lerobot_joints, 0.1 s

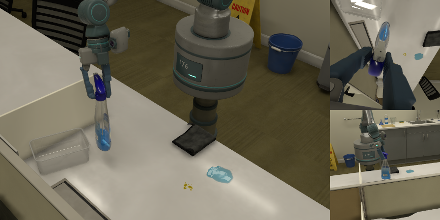R joints -3 42 82 23 50 -77, 700 108 305, 13 31 -94, -91 42 2, 33. Torso joints 267. Camera 1341 937 1022, -60 -54 -60, -69 72 5
{"j1.pos": -2.8, "j2.pos": 42.1, "j3.pos": 81.7, "j4.pos": 23.3, "j5.pos": 49.9, "j6.pos": -76.6, "grip.pos": 37, "t1.pos": 266.5}

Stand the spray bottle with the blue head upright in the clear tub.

{"j1.pos": 0.6, "j2.pos": 46.6, "j3.pos": 73.0, "j4.pos": 20.9, "j5.pos": 50.6, "j6.pos": -66.5, "grip.pos": 1, "t1.pos": 266.5}
